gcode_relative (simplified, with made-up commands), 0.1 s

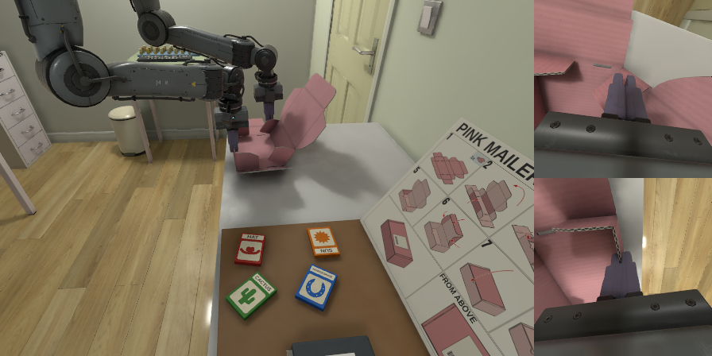R 307 -58 60, 0 0 -100, -100 0 0, 2. L 453 116 69, 5 0 -100, 100 1 5, 5. Base. Camera 269 -838 495, 15 80 -58, 98 -18 0

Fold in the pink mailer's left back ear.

T1 G91 G1 X0.0 Y0.0 Z0.0 A0.0 B0.0 C0.0 S0.0
T2 G91 G1 X5.8 Y-10.9 Z-7.7 A0.0 B0.0 C0.0 S7.3
